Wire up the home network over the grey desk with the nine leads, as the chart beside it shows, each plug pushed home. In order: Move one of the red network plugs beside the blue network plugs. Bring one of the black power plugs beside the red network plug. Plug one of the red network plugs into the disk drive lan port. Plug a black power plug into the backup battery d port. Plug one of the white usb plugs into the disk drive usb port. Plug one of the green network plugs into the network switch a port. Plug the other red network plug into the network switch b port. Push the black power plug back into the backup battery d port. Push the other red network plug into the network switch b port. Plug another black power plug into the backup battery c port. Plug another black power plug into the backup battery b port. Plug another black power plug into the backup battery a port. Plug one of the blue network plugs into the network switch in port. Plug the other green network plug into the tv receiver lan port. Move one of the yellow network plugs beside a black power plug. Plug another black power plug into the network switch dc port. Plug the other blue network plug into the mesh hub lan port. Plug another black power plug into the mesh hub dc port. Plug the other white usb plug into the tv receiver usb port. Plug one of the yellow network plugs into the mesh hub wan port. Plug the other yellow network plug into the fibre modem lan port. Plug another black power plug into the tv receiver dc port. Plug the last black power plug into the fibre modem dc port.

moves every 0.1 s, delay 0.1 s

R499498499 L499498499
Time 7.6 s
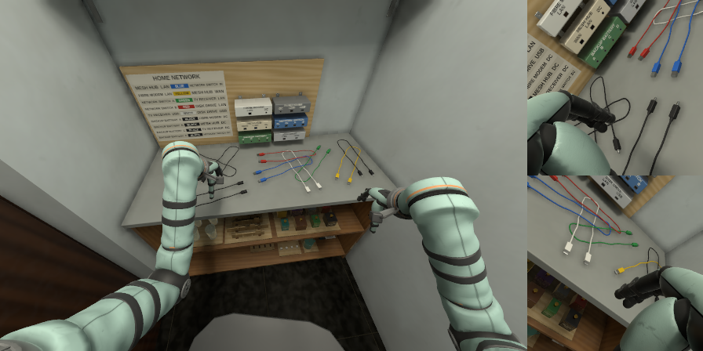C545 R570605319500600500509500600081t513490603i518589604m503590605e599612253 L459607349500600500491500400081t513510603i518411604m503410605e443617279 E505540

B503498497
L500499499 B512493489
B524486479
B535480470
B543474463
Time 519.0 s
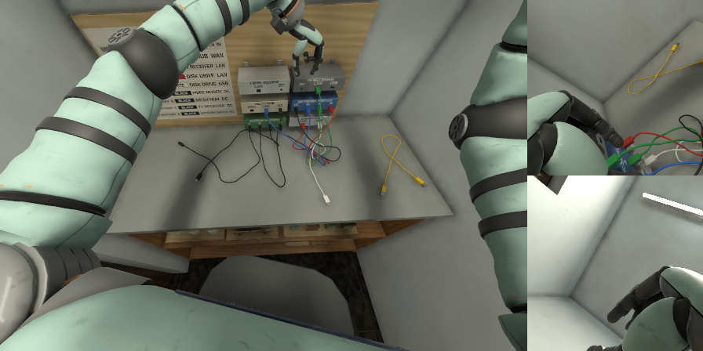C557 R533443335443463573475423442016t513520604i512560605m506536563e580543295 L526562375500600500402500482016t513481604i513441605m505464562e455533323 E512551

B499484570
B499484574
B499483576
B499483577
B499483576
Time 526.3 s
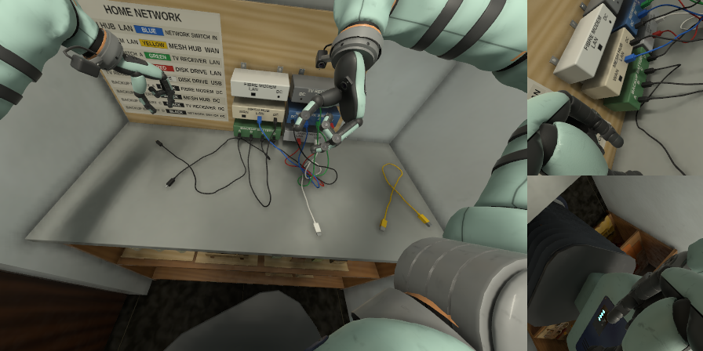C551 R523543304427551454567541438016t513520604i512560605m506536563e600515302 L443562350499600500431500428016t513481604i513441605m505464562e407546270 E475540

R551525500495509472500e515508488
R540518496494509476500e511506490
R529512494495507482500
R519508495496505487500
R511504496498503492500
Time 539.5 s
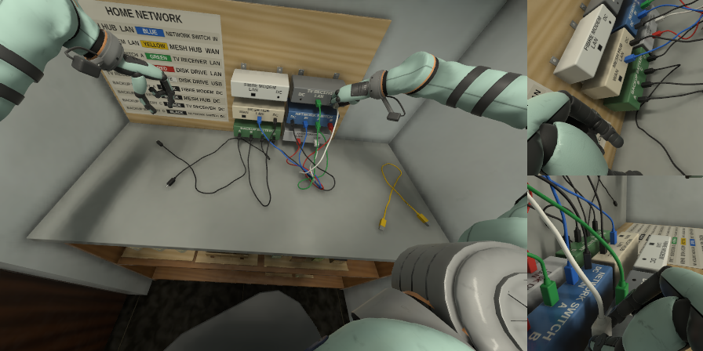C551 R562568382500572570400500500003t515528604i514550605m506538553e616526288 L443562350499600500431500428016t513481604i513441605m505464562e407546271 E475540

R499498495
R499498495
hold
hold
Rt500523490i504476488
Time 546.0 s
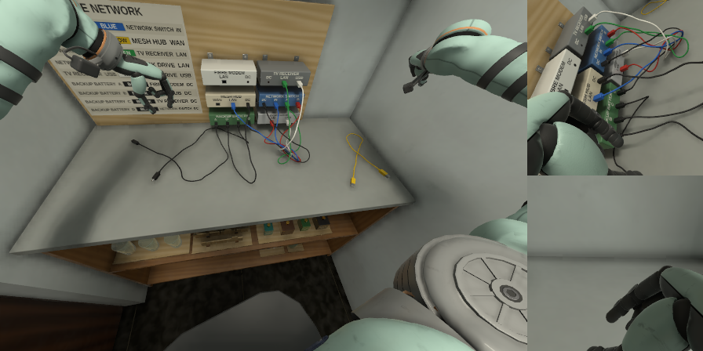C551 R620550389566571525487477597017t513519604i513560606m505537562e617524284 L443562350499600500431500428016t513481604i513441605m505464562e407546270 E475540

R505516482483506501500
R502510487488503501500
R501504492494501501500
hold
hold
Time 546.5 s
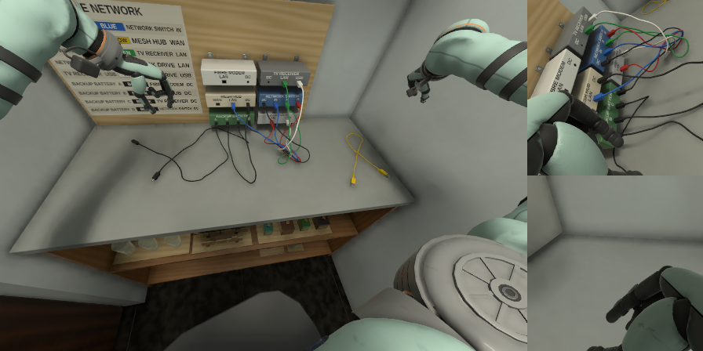C551 R623557382565576504494500600017t513519604i513560606m505537562e617525286 L443562350499600500431500428016t513481604i513441605m505464562e407546270 E475540

hold
hold
R499504497500505499500 L498489496
R500512494500510499500 L496479493
R501521491500515499500 L494473492
R501529489500520498500 L494470491
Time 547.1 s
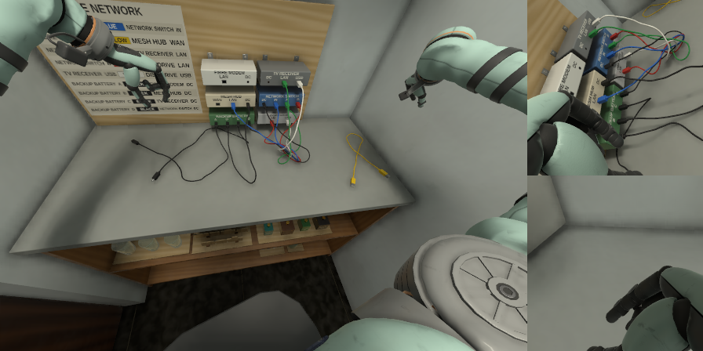C551 R623561380566575497505500600017t513519604i513560606m505537562e616525287 L442556348499600500431500428016t513481604i513441605m505464562e406544269 E475540

R502534489499523497500 L495469490
R502536489499524497500 L494469491
R502536488499525497500 L495473492
R502536487499525498500 L497480493
R502537487499525498500 L498488495
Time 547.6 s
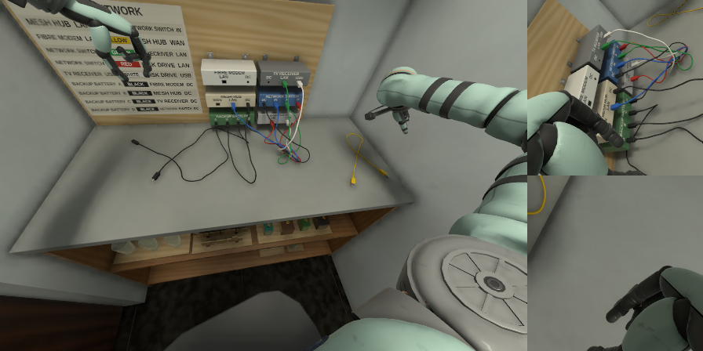C551 R624582373561572466548500588017t513519604i513560606m505537562e611531297 L439541344500600500431500428016t513481604i513441605m505464562e406534268 E475540

R502537487498524498500
R503537487498521498500
R503536487499517498500
R502533487500512499500
R502529488500509500500
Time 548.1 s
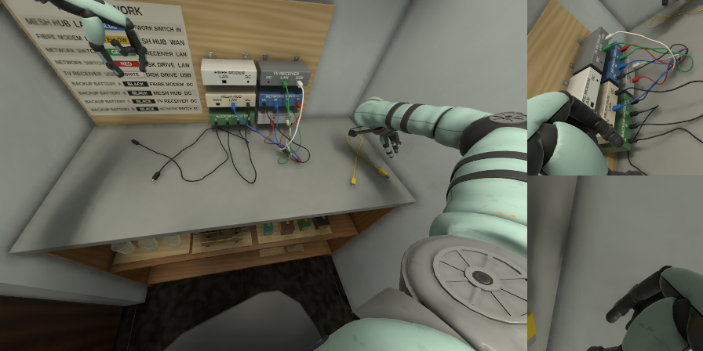C551 R626603366545568443578500562017t513519604i513560606m505537562e604541308 L439539344499600500431500428016t513481604i513441605m505464562e406532267 E475540

R502522491500506500500
R500515493500504500500 L499499498
R499507495500502500500
R500500498500501500500
hold
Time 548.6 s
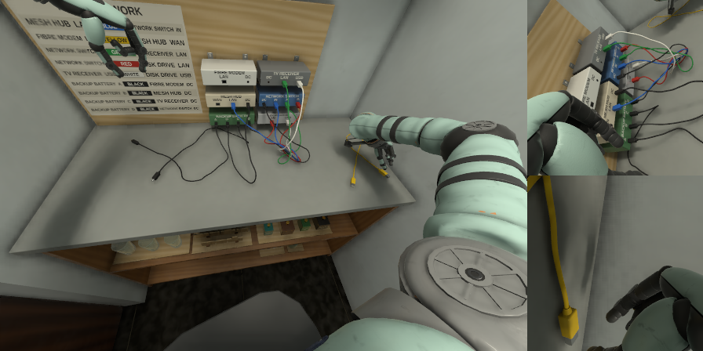C551 R626613363540568438584500555017t513519604i513560606m505537562e601547311 L439539344499600500431500428016t513481604i513441605m505464562e406533267 E475540

hold
R499498498
hold
L499498498
L498498497
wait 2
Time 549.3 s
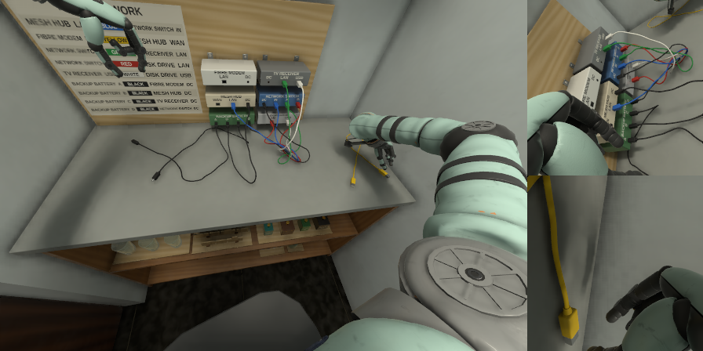C551 R626613363540568438584500554017t513519604i513560606m505537562e601547311 L438539343499600500431500428016t513481604i513441605m505464562e406532267 E475540

L500499498
hold
R500501499
R500507499
R500512499500501500500
R500514499
R500513499501501500500
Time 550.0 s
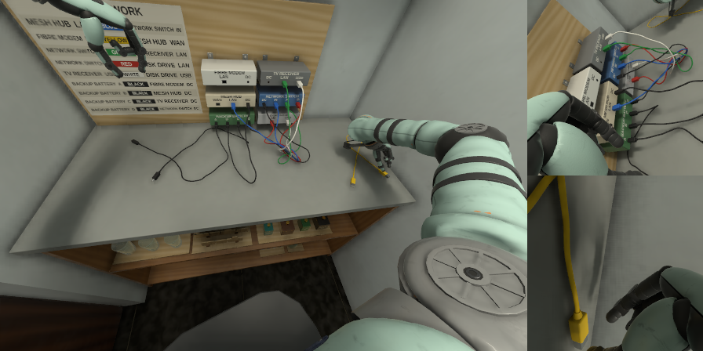C551 R627617363539568438584500554017t513519604i513560606m505537562e600550312 L438539343499600500431500428016t513481604i513441605m505464562e406533267 E475540

R499510499
R499505499
hold
hold
Ri500499499
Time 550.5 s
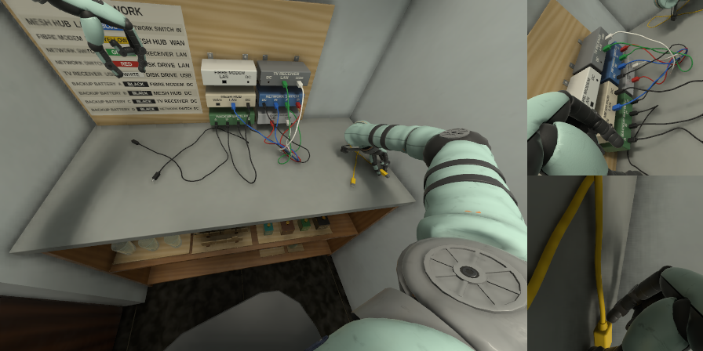C551 R627622363539568438585500553017t513519604i513560606m505537562e599553313 L438539343499600500431500428016t513481604i513441605m505464562e406533267 E475540

hold
Rt500504500i500494499
R500499498i500496500
Rt501504500
Rt501504500i500496500
Rt500504500
Ri500495500
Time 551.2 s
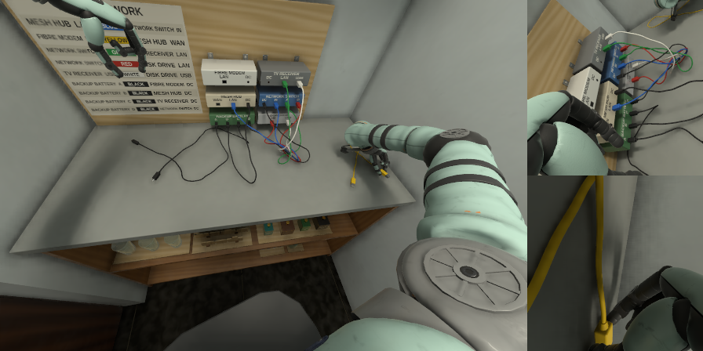C551 R627622363539568438585500553011t512523604i513556605m505537562e599553313 L439539344499600500431500428016t513481604i513441605m505464562e406533268 E475540

R500499498t501504500i501495500
R500499498t501504500i501495500
R499494498t501504500i501493500
R496484499t500504500i501493499
R492471500500498500500t500502499i500497499
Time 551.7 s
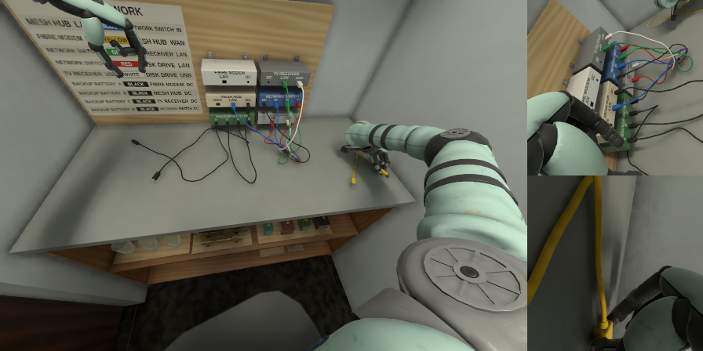C551 R627622363539568438585500553004t513527605i513552606m505537562e599553313 L439539344499600500431500428016t513481604i513441605m505464562e406533267 E475540

R489460499500494500500t501507498i501494498m500500499
R484452499500489500500t502511496i502490496m500500497
R480446500500484500500t502512496i502489496
R475444500499480500500t501512496i502489496m500500497
R469447498499478500500m500500497
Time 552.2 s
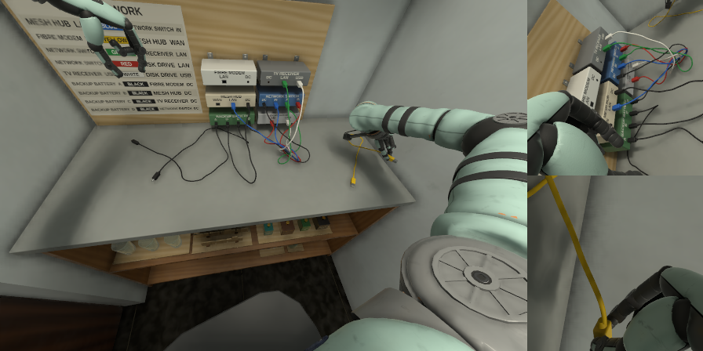C551 R620600364549569446574500567003t513528604i514550605m505537560e605539307 L438539343499600500431500428016t513481604i513441605m505464562e406533267 E475540

R461454496499476499500
R453463493499474499500t501511497m500500497
R448472491500474500500
R445479489500474500500
R443482488499473500500m500500498
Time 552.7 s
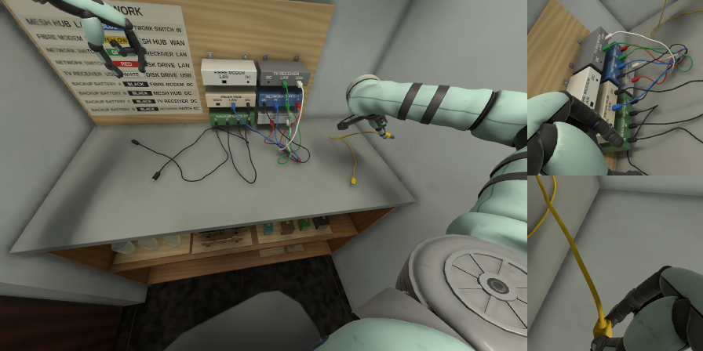C551 R597578363569568475535499594003t513528604i514550606m505537556e610530299 L438539344499600500431500428016t513481604i513441605m505464562e406533268 E475540

R442483488499473500500
R442484488499473500500
R442484488499472501500m500501498
R443485488500472501500
R444487489500473500500e486497514
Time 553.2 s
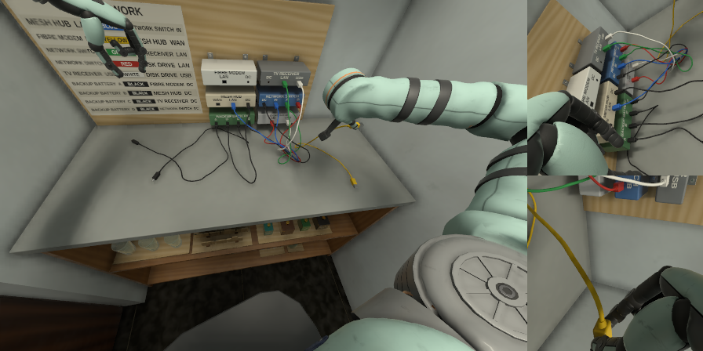C551 R566569358572568513483500599003t513528604i514550606m505537554e607529302 L439539344499600500431500428016t513481604i513441605m505464562e406533268 E475540

R443489490500472500500
R444492491499472501500
R444496492499472501500
R444498493500472500500
R445500494500472500500
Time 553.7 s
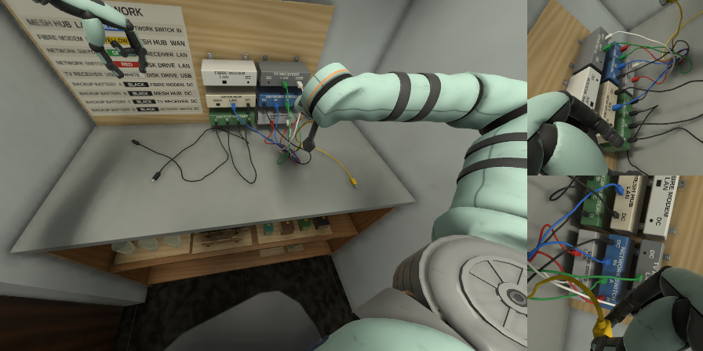C551 R535565355556568547436500577003t513528604i514550606m505538552e599529310 L439540344499600500431500428016t513481604i513441605m505464562e406533268 E475540

R446501494500472501500
R446501495500471501500
R445500495500471501500
R445501496500471501500
R445503499500471501500t503512496i501489496
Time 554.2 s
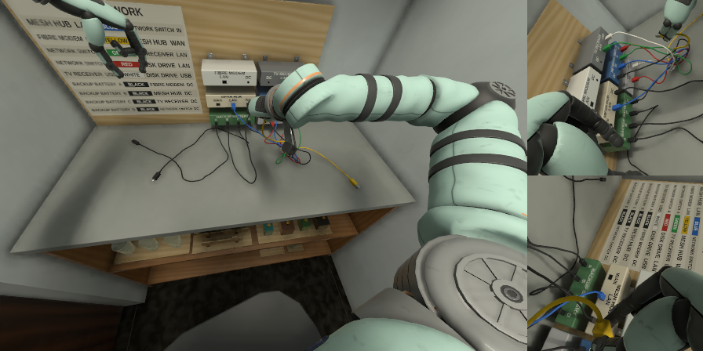C551 R504566353525568569406501534003t513528604i514550606m505538552e588535318 L439540344499600500431500428016t513481604i513441605m505464562e406533268 E475540

R448507509500474501500e475515513
R452512522500478501500
R461517534500483501500
R471522543500489501500
R479524546501493501500
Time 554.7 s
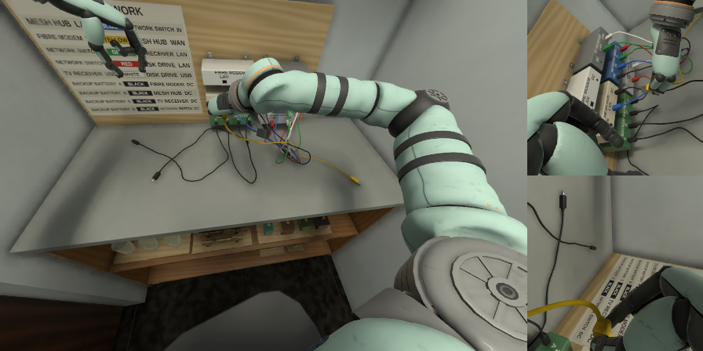C551 R477572362494569572400501491003t513528604i514550605m505538552e575543325 L439539344499600500431500428016t513481604i513441605m505464562e406533268 E475540

R484523543501495502500
R489521535
R494518526
R496514519501500500500
R497511514
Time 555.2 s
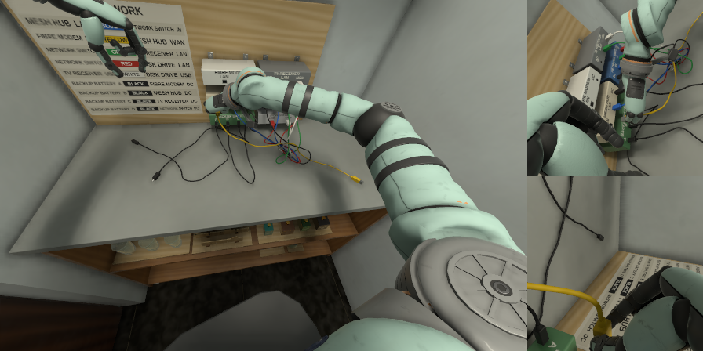C551 R468584383488569571401500483003t514528604i514550605m505538552e563551327 L439539343499600500431500428016t513481604i513441605m505464562e406532267 E475540

R498508509t501511496
hold
hold
hold
hold
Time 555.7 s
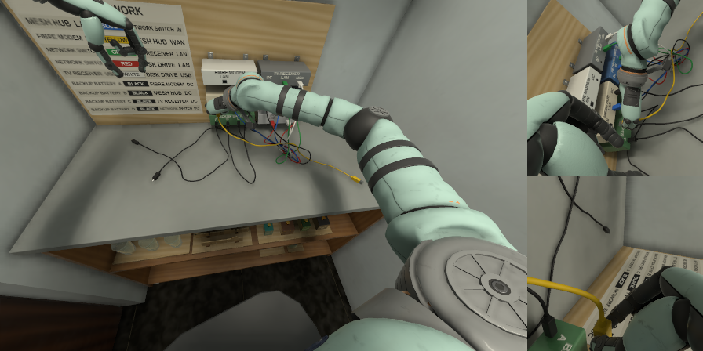C551 R468588388488568572401500483003t514528604i514550605m505538552e560553328 L439539343499600500431500428016t513481604i513441605m505464562e406533267 E475540

hold
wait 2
R500498503499500501500
R500497508
R499496510498500501500
R499496510498500502500
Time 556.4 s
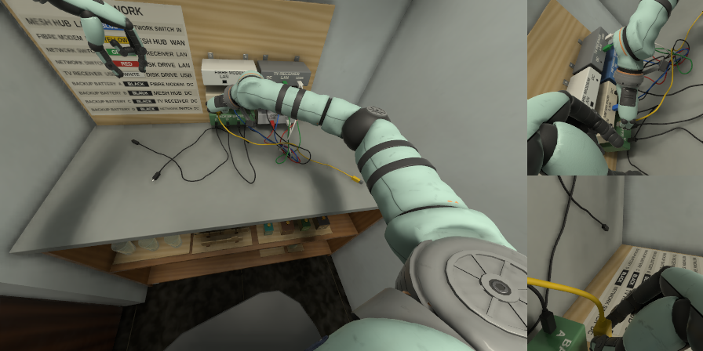C551 R467588391487569571401499483003t514528604i514550605m505538552e559553328 L439539343499600500431500428016t513481604i513441605m505464562e406533267 E475540

R499497507
R500498505
R500498504
R499498502
R499498501
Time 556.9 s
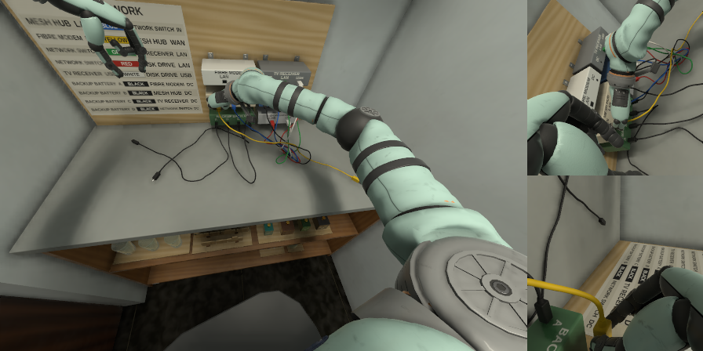C551 R467588395486570570402497483003t514528604i514550605m505538552e556554328 L439539343499600500431500428016t513481604i513441605m505464562e406533267 E475540

R500498500
R500498501
R500498501
R500498500
hold
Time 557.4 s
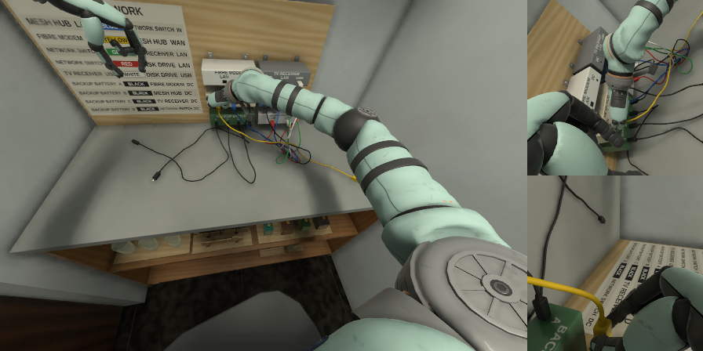C551 R467588397486570570402497483003t514528604i514550605m505538552e554554328 L439539343499600500431500428016t513481604i513441605m505464562e406533268 E475540

hold
R501499501t501519493i503482493m500500501
R501498502t502528487i505473486
R500498503t502529486i504471485
R500499503i503471484
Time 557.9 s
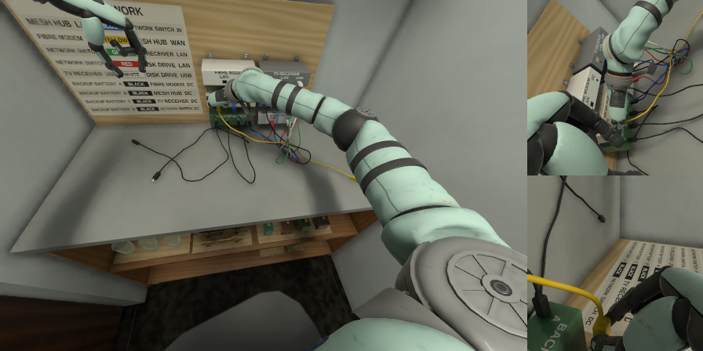C551 R467587397486570570402497483002t514530604i515550605m505538553e554555328 L439539343499600500431500428016t513481604i513441605m505464562e406533268 E475540

R500500503t503528486
R501499504
R501499504
R501499504
R501500504
